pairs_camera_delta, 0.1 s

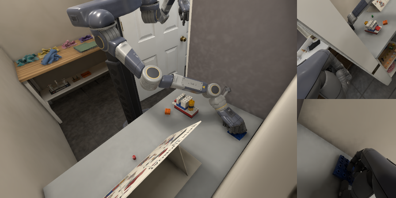R 427 160 712, 24 81 53, 55 34 -76, 13, tips 17 27 106, 17 67 108, 6 43 74, -10 41 66, -21 39 59. L 239 -512 954, 13 73 67, -32 -61 72, 0, tips 21 -44 80, 17 -48 125, 6 -43 75, -10 -41 66, -23 -38 59. Base. Camera 651, -13 -73 -67

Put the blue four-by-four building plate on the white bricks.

R: position x=+0 y=+3 z=+1 rotation rx=-0.2 ry=+0.1 rz=+0.0 grip=-4 thumb thumb_x=+0 thumb_y=+1 thumb_z=-1 index index_x=+1 index_y=-5 index_z=+0 middle middle_x=+0 middle_y=+0 middle_z=+0 ring ring_x=+0 ring_y=+0 ring_z=-1 little little_x=+0 little_y=+0 little_z=+0 | L: position x=+0 y=+0 z=-1 thumb thumb_x=+1 thumb_y=-1 thumb_z=+0 index index_x=+0 index_y=+0 index_z=+0 middle middle_x=+0 middle_y=+0 middle_z=+0 ring ring_x=+0 ring_y=+0 ring_z=+0 little little_x=+0 little_y=+0 little_z=+0 | base forward=+0 left=+0 turn_left=+0.0
